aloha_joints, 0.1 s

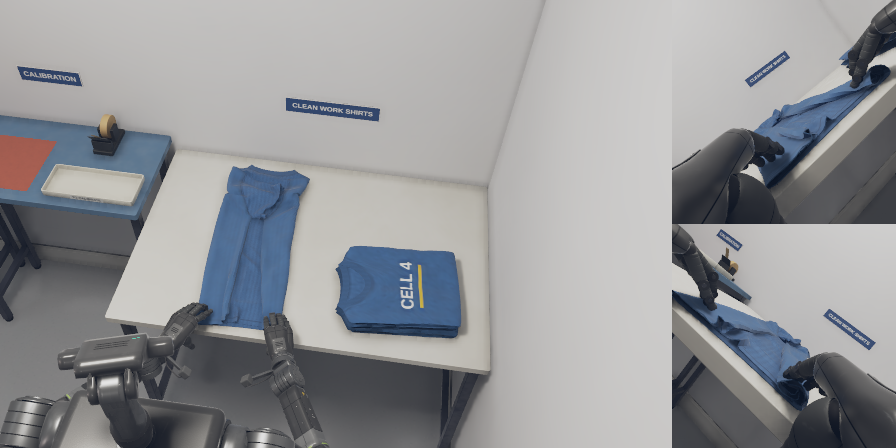R joints 10 23 -32 90 -9 -17 35, 525 -118 792, 54 19 -82, 77 28 57, 96, tips 14 -10 124, 22 102 125, 4 103 125, -13 104 122, -28 100 105. L joints 16 26 -45 90 -28 -22 62, 523 89 792, 54 -20 -82, -77 29 -57, 96, tips 15 9 124, 21 -104 125, 4 -103 125, -13 -104 122, -28 -102 104. Torso joints 349. Base. Camera -434 -367 2444, 65 6 -76, 13 -99 4
[0.286, 0.461, -0.794, 1.567, -0.480, -0.384, 1.076, 1.00, 0.015, 0.009, 0.124, 0.021, -0.104, 0.125, 0.004, -0.103, 0.125, -0.013, -0.104, 0.122, -0.028, -0.102, 0.104, 0.168, 0.397, -0.560, 1.573, -0.164, -0.298, 0.617, 1.00, 0.014, -0.010, 0.124, 0.022, 0.102, 0.125, 0.004, 0.103, 0.125, -0.013, 0.104, 0.122, -0.028, 0.100, 0.105, 0.349, 0.000, 0.000, 0.000]

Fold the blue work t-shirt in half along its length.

[0.232, 0.420, -0.732, 1.542, -0.570, -0.325, 1.091, 0.96, 0.015, 0.004, 0.125, 0.021, -0.103, 0.125, 0.004, -0.102, 0.125, -0.013, -0.101, 0.122, -0.028, -0.100, 0.105, 0.132, 0.361, -0.521, 1.551, -0.207, -0.250, 0.612, 0.95, 0.015, -0.005, 0.125, 0.021, 0.102, 0.125, 0.004, 0.102, 0.125, -0.012, 0.098, 0.122, -0.028, 0.098, 0.106, 0.349, 0.000, 0.000, 0.000]
